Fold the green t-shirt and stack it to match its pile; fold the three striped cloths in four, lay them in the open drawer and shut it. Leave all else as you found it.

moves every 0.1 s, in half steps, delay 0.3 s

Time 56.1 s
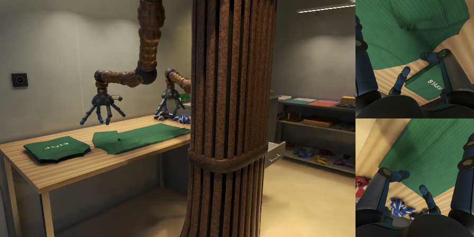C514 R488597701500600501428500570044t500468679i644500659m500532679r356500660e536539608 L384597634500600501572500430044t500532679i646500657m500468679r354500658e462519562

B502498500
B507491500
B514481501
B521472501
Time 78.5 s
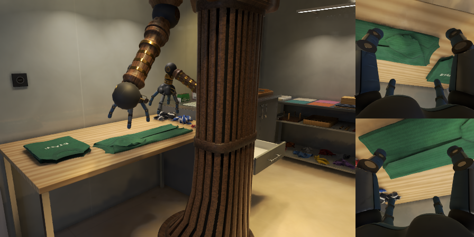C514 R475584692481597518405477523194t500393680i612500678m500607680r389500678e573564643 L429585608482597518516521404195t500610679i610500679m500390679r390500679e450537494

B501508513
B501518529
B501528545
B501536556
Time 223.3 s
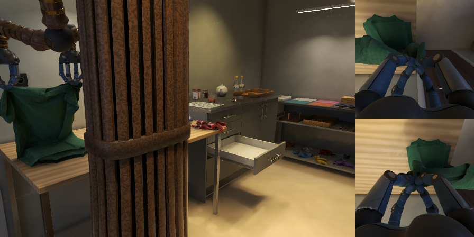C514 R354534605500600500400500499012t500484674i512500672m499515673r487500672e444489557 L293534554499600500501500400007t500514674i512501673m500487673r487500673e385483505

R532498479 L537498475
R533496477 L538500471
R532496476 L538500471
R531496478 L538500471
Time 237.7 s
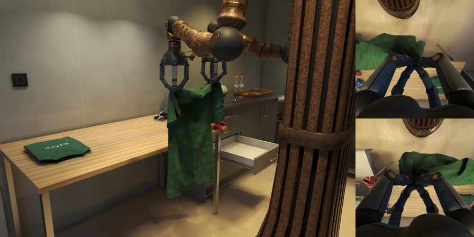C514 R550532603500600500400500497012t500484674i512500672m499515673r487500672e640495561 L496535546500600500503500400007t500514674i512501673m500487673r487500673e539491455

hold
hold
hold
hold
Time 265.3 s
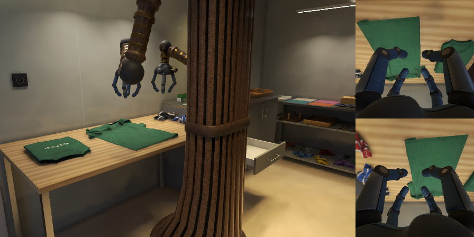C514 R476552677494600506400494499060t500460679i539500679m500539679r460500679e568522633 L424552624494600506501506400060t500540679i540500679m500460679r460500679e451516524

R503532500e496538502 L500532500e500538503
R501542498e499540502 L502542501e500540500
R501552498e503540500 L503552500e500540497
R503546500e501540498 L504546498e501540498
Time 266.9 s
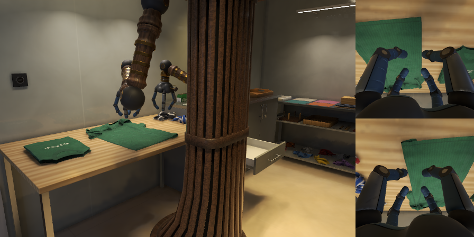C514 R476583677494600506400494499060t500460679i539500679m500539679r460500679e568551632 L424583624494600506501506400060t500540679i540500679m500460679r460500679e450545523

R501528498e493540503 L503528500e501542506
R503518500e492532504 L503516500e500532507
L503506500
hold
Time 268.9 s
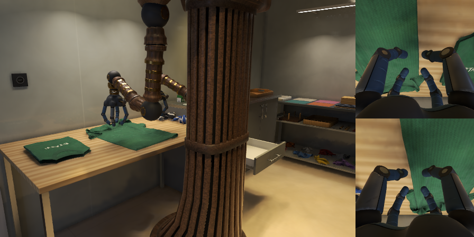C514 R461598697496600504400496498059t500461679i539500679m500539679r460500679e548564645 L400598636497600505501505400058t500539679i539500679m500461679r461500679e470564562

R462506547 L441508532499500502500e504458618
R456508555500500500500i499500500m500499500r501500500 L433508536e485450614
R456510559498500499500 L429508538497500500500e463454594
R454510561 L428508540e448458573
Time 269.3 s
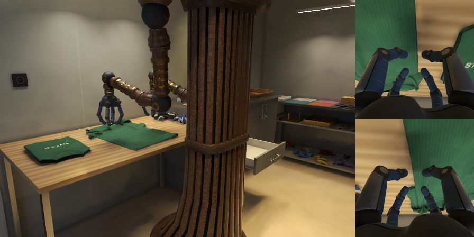C514 R454600706497600503400497498059t500461679i539500679m500539679r460500679e540562651 L391600642498600504501504400058t500539679i539500679m500461679r461500679e479558589

R454510561500500500500 L426508538498498503500e442460562
R454508558501500498500t500501500i499500500r501500500 L426508538t500499500i499500500m500501500r502500500e436458555
R454508558501500498500 L427508537499500502500t500495498i494500498m500506498r506500498e433456550
R456508559500500500500 L427508537t500499500i499500500m500501500r501500500e426454546
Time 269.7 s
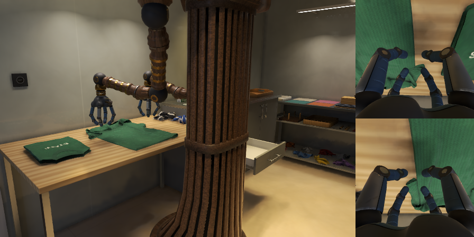C514 R445602718498600501400498499058t500461679i539500679m500539679r461500679e528558660 L377602649500600502501502400058t500539679i539500679m500461679r461500679e471548610

R456508559500500500500 L426508538
R463506549500500500500 L438506532499500502500t500502501
R483500524 L467500516
R498498503 L492496501
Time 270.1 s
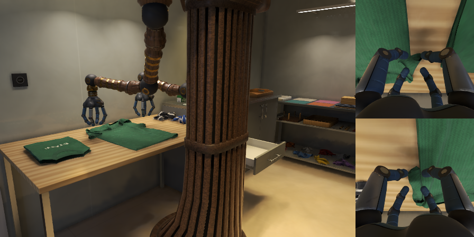C514 R433605733500600500400500498057t500462679i538500679m500539679r462500679e516551671 L359605659501600500501500400052t500536678i536500678m500464678r465500678e457538622

hold
hold
R504512498t500502499i498500499m500497499r503500499 L508512513t500499500i499500500m500501500r501500500
R504528501t500505498i493500498m500492497r507500497 L513526526t500495498i494500498m500506498r506500498
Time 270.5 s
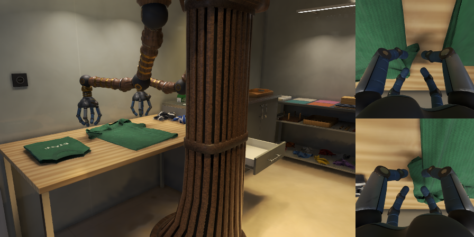C514 R428606740501600499400501498057t500462679i538500679m500539679r462500679e510546676 L350606664501600499501499400055t500537679i537500678m500463679r463500679e448533625

R504532501t500502499i498500499m500497499r503500499 L515528530t500498500i499500500m500502500r502500500
R506528499t500505498i492500497m500492497r508500497 L516526529t500496498i495500498m500505498r505500498
R508528499t500499501i501500501m500501501r499500501 L516526529t500490496i486500494m500514494r514500494
R508528499t500502500i497500499m500497499r503500499 L516526529t500498501i498500501m500502501r502500501
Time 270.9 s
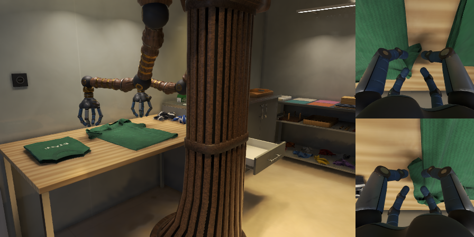C514 R429609740500600500400500498052t500464678i536500678m500536678r465500678e511547676 L352609667500600499501499400053t500536678i536500678m500464678r464500678e448533625

R508530499t500509496i486500494m500486494r513500494 L516526529t500498500i496500499m500504499r504500499
R507530497t500502501i499500502m500500502r500500502 L516526529t500505503i507500504m500493504r493500504
R506528499t500502500i497500500m500497500r503500500 L516526529503500500500t500500501i501500501m500499501r499500501
R506528499t500495503i508500504m500507504r493500504 L515526528t500493498i491500497m500509497r509500497e487484511
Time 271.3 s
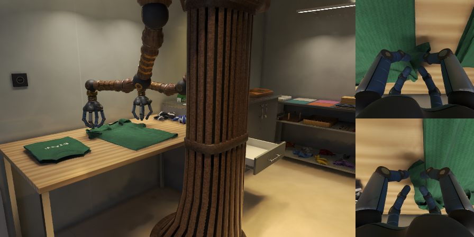C514 R430616740500600500400500498047t500466678i532500677m500532677r468500677e512547675 L355615674500600499501499400035t500528676i526500675m500474675r474500675e448532626

R506520499t500502499i497500499m500497499r503500499 L510520514t500499500i501500500m500500501r500500501
R504514498t500499501i504500502m500504502r496500502 L505512503t500494498i491500497m500509497r509500497
R501510498 L502512497t500504502i505500503m500494503r494500503
R500512497 L501512496
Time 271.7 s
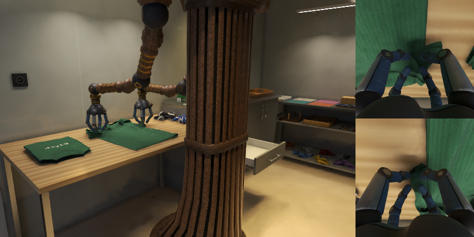C514 R431623740500600500400500498039t500470677i528500677m500528677r472500677e513548675 L358622681501600500501500400039t500530678i529500677m500471677r471500677e446530627

R500512497t500499501 L501512496i506500503
R501512498 L501512498
R501512498 L501512498
R501512498 L501510498
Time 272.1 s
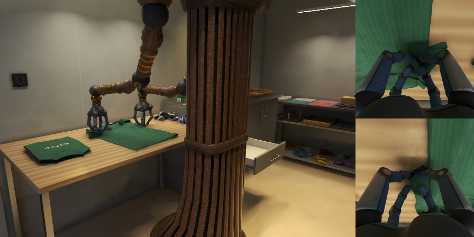C514 R431626740500600500400500498042t500469678i531500679m500531679r469500679e513548675 L359625681500600500501500400037t500529678i528500678m500472678r472500678e445530627

hold
R504506498m500502501 L501500498
Rm500503502
hold
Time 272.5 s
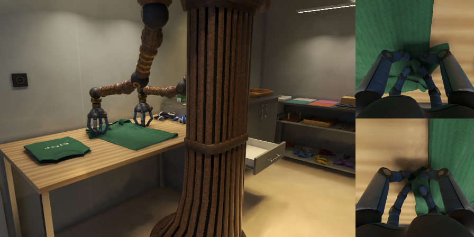C514 R431629740500600500400500498042t500468679i531500678m500530678r469500679e513548675 L359628681500600500501500400042t500531679i530500679m500469679r470500679e444530627

Ri502500501m500504502
hold
Rm499504502 Lr499500500
Rm499505502 L501500498
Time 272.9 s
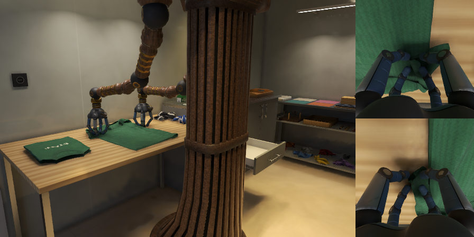C514 R431629740499600500400499498042t500468679i531500678m500530678r469500679e513548675 L359628681500600500501500400042t500531679i530500679m500469679r470500679e444530627

hold
Ri502501501
hold
Rm499506503
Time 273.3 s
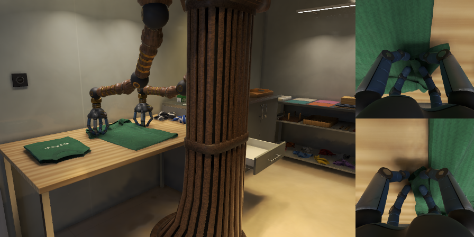C514 R431629740499600500400499498043t500468679i531500678m500530678r469500679e513548675 L359628681500600500501500400042t500531679i530500679m500469679r470500679e444530627

Ri502500502 L501502498
L501506498
L501506498
hold
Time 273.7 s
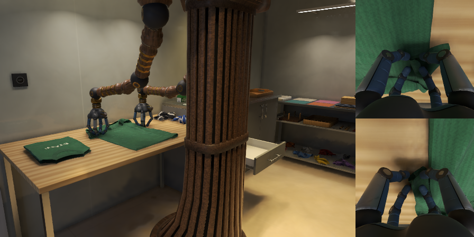C514 R431629740499600500400499498043t500468679i531500678m500531678r469500679e513548675 L359628681500600500501500400042t500531679i530500679m500469679r470500678e444530627

Ri503500501m499506503 Lr497499502
hold
hold
Rt500505500i495500500m499497501r505500500 Lt500495500i495500500m500505500r502499501
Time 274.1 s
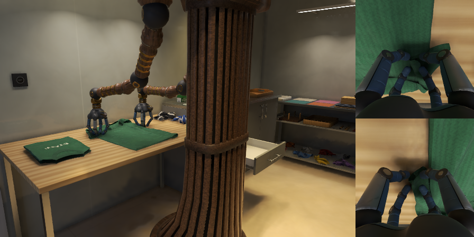C514 R431629740499600500400499498043t500468679i531500679m500531679r469500679e513548675 L358629681500600500501500400041t500531679i531500679m500469679r470500678e443530627

Rm500496500 Lr503499501
R502508497t500506500i495500500m500495500r505500500 Lt500495500i495500500m500505500
Rt500503499i496500499m500496499r504500499 Lt500499500i499500500m500501500
Rt500510495i486500493m500486493r514500493 Lt500489495i484500492m500516492r514500493
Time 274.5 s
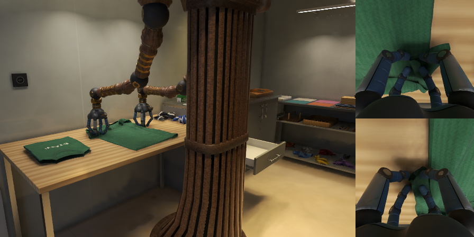C514 R431629740499600500400499498043t500468679i531500679m500531679r469500679e513548675 L358629681500600500501500400041t500531679i531500679m500469679r470500678e443530627

Rt500502499i499500499m500499500r502500499 Lt500480489i471500483m500529483r527500484
Rt500505498i494500497m500494498r507500497 Lt500481489i472500483m500528483r526500484
Rt500507497i491500496m500491496r510500496 Lt500491495i487500492m500514492r514500492
Rt500511495i485500493m500487493r515500492 Lt500497499i495501498m498507497r507499497
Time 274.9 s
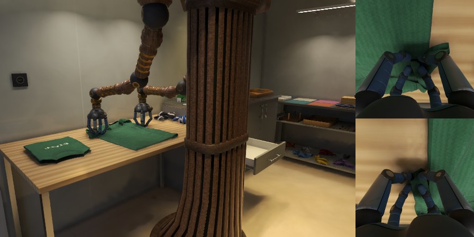C514 R430629740499600500400499498028t500476678i523500677m500523677r477500677e513548675 L358629681500600500501500400028t500524678i524500678m500476678r476500677e443530626

Rt500508496i488500494m500489494r511500494 Lt500499500i498501500m498504499r504499499
Rt500507497i488501494m500488494r511500494 Lt500496499i495501498m498507497r507499497
Rt500516490i476501484m500476484r523500484 Lt500486491i481500487m499521486r521499487
Rt500521486i469501477m500469477r530500477 Lt500478485i471500477m499531476r531499477
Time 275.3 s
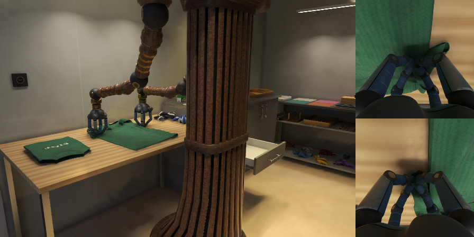C514 R431630740500600500400500498011t500484674i515499673m500515673r486500673e513548675 L358630681500600500501500400007t500515674i511499671m502488672r486501672e443530626

Rt500522485i468500476m500468476r531500476 Lt500478485i471500477m498531476r531499477
hold
hold
Ri468500475
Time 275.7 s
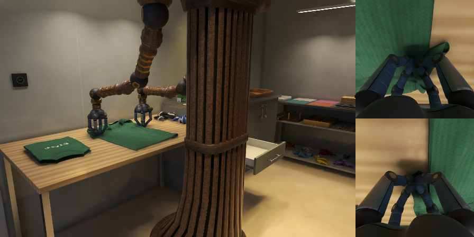C514 R431630740500600500400500498009t500486674i514500673m500514673r487500673e513548675 L359629681500600500501500400006t500514674i510500672m502488673r486501673e443530626

Lm498531475
hold
hold
hold
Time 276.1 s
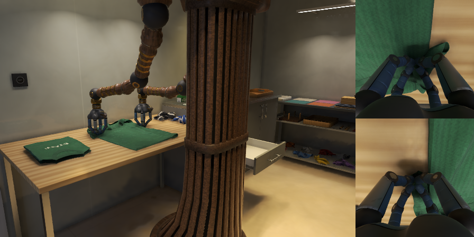C514 R431630740500600500400500498008t500486674i513500673m500514673r488500673e513548675 L359629681500600500501500400005t500513674i509500672m502488673r486501673e443530626

R502494501 L500490497
R503486502 L498482496
R503484502 L496478495
R503484502 L495476494
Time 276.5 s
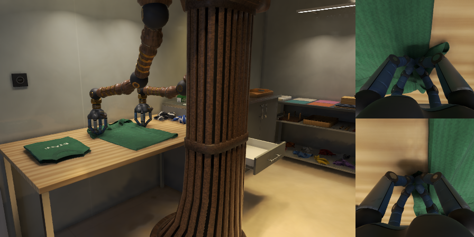C514 R431630740500600500400500498008t500486674i513500673m500514673r488500673e513548675 L359629681500600500501500400005t500513674i509500672m502488673r486501673e443530626

R502482504 L495478494
R502482504 L493478495
R502482501 L496478495
R502482501 L496478495
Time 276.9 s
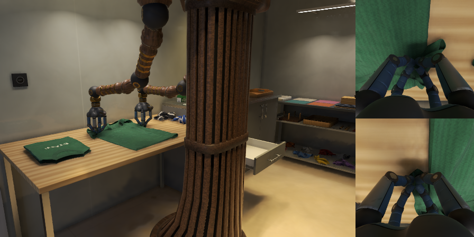C514 R431627741500600500400500498008t500486674i513500673m500514673r488500673e513548675 L357625681500600500501500400005t500513674i509500672m502488673r486501673e444530627

R503484502 L496478495
R503484502 L496478495
R503482502 L495478494
R503484502 L493480495
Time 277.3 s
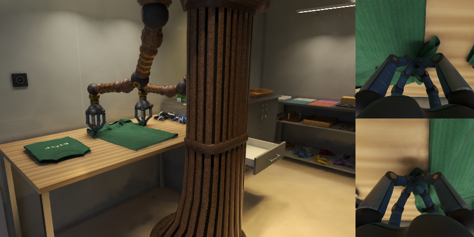C514 R432624742500600500400500498008t500486674i513500673m500514673r488500673e513548676 L356621680500600500501500400005t500513674i509500672m502488673r486501673e445530627

R502490501 L498488496
hold
hold
L501498498
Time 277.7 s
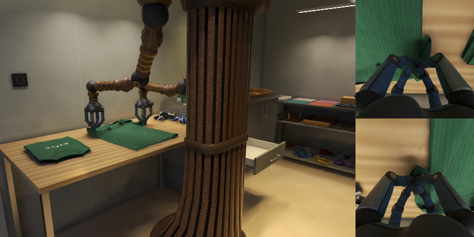C514 R432620743500600500400500498008t500486674i513500673m500514673r488500673e513548676 L355617679500600500501500400005t500513674i509500672m502488673r486501673e445529628

hold
hold
hold
hold
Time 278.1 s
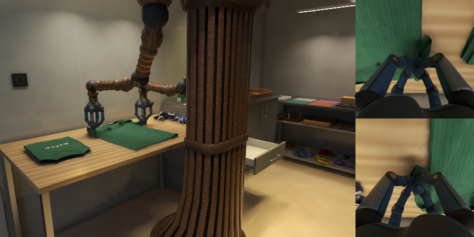C514 R432620743500600500400500498008t500486674i513500673m500514673r488500673e513548676 L354616679500600500501500400005t500513674i509500672m502488673r486501673e444529628

hold
hold
hold
R506494509 L504502498
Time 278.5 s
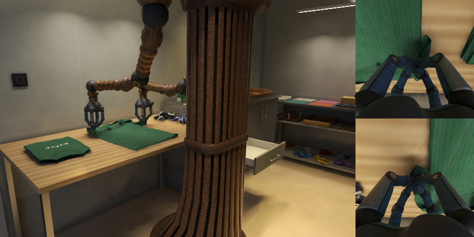C514 R432620743500600500400500498008t500486674i513500673m500514673r488500673e513548676 L354616679500600500501500400005t500513674i509500672m502488673r486501673e444529628

R511492523 L506506499
R512490528 L506508499
R512490528 L504508501e493490507
R513490526 L506508499
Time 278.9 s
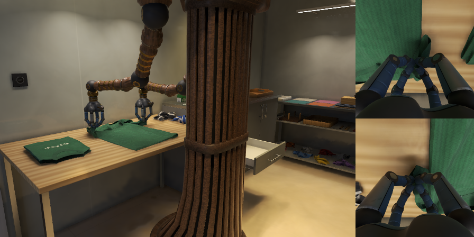C514 R432619744500600500400500498008t500486674i513500673m500514673r488500673e513547677 L354616679500600500501500400005t500513674i509500672m502488673r486501673e445529628

R513490526 L506506502
R513490526 L506506499
R511490525 L504506498
R511490525 L504508498
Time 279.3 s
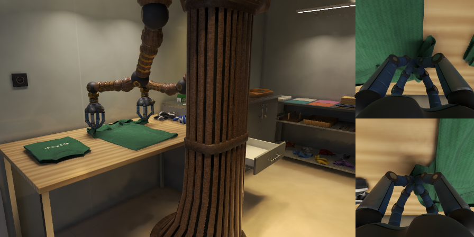C514 R435618751500600500400500498008t500486674i513500673m500514673r488500673e513546680 L355619680500600500501500400005t500513674i509500672m502488673r486501673e445529628

R513490526 L506508499
R513490526 L506508499
R511492525 L506506499
R511494525 L503502500
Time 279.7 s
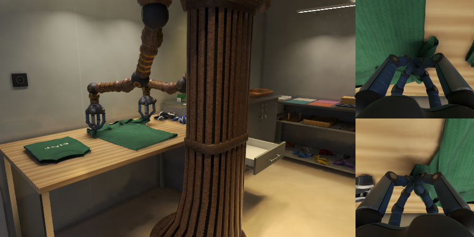C514 R437616757500600500400500498008t500486674i513500673m500514673r488500673e512544683 L356621680500600500501500400005t500513674i509500672m502488673r486501673e445529628

R513496524 L501500498
R511496523
R508496523 L502500497
R511498523
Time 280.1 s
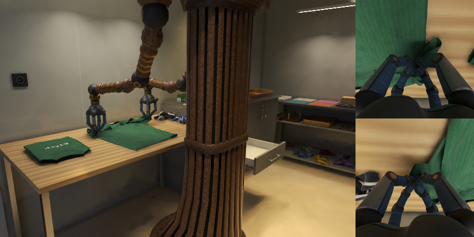C514 R440615763500600500400500498008t500486674i513500673m500514673r488500673e512542687 L357622680500600500501500400005t500513674i509500672m502488673r486501673e445530628

R511498523
R510496524
R510496524 L501500498
R511498523
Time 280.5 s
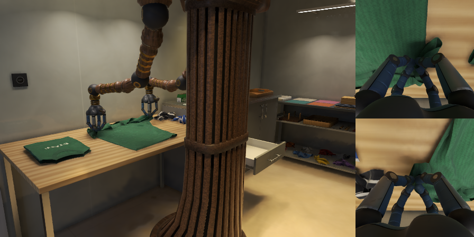C514 R442615769500600500400500498008t500486674i513500673m500514673r488500673e512540690 L357623680500600500501500400005t500513674i509500672m502488673r486501673e445530628

R511498523 L501500496
R511496523
R511496523
R511496523 L501500498
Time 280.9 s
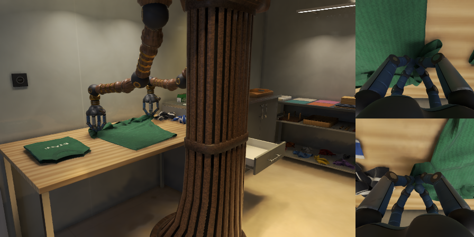C514 R444615775500600500400500498008t500486674i513500673m500514673r488500673e511537694 L357623681500600500501500400005t500513674i509500672m502488673r486501673e445530628

R510496524
R511498523
R509496521
R506496512
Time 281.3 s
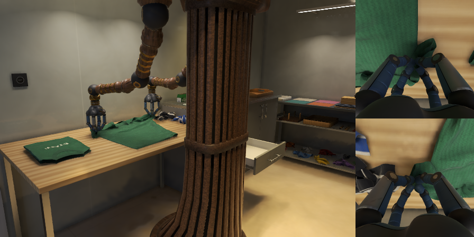C514 R446615781500600500400500498008t500486674i513500673m500514673r488500673e511534698 L357623680500600500501500400005t500513674i509500672m502488673r486501673e445530627

hold
hold
hold
hold
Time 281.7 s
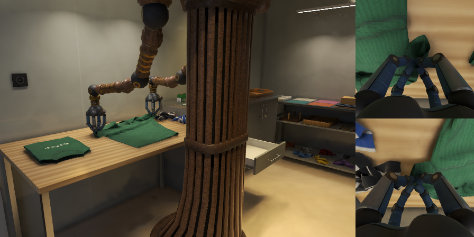C514 R448615786500600500400500498008t500486674i513500673m500514673r488500673e510531702 L357623681500600500501500400005t500513674i509500672m502488673r486501673e445530627

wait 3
R502500494 L494494491
R500502493 L486490488
R499504492 L483490486
R500504490 L480488486
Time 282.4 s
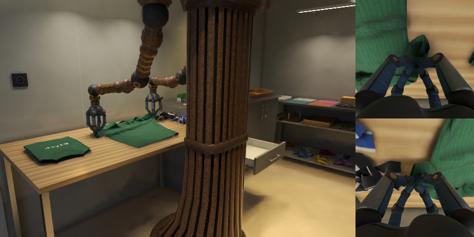C514 R448615785500600500400500498008t500486674i513500673m500514673r488500673e510532702 L357623681500600500501500400005t500513674i509500672m502488673r486501673e445530627

R500504490 L480488486
R499502492 L482488487
R499502492 L483488486
R500504490 L483488486
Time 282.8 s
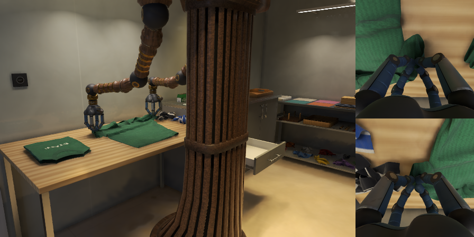C514 R448616785500600500400500499008t500486674i513500673m500514673r488500673e511532701 L354622678500600500501500400005t500513674i509500672m502488673r486501673e442529627

R501504491 L483488486
R500502493 L483488486
R499502492 L483490486
R500504490 L483490486
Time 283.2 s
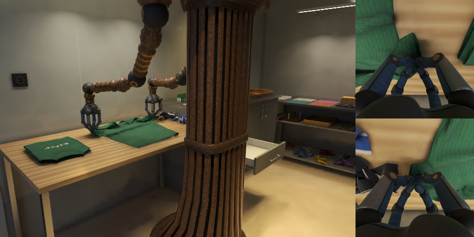C514 R447618783500600500400500499008t500486674i513500673m500514673r488500673e511533700 L349619676500600500501500400005t500513674i509500672m502488673r486501673e440528627

R501504491 L483488486
R501504491 L482490487
R501502491 L482496487
R501502491 L482502487
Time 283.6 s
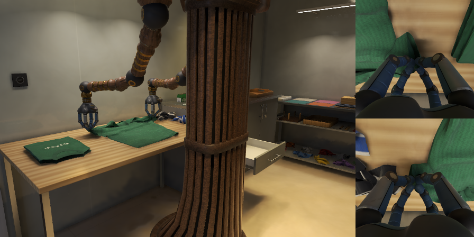C514 R447619782500600500400500498008t500486674i513500673m500514673r488500673e511534699 L345617674500600500501500400005t500513674i509500672m502488673r487501673e437527626

R501502491 L481506489
R501502491 L481506489
R501502491 L482506487
R501502491 L482504487
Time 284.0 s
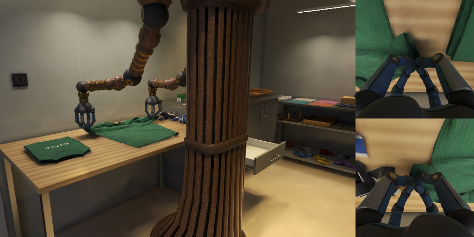C514 R447620780500600500400500498008t500486674i513500673m500514673r488500673e511535698 L341617671501600500501500400005t500513674i509500672m502488673r487501673e433526626

R503500492 L482504487
R503500492 L482506487
R501502491 L479506488
R501504491 L481504489
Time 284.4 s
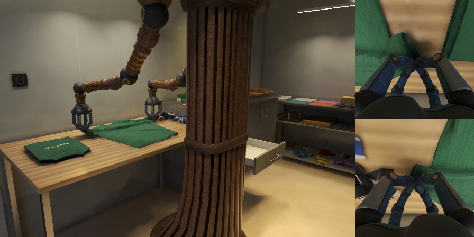C514 R447622779500600500400500498008t500486674i513500673m500514673r488500673e512536697 L336618669501600500501500400005t500513674i509500672m502488673r487501673e428524624

R504502491 L482504487
R504502491 L482506487
R501502491 L482506487
R502502494 L484504488
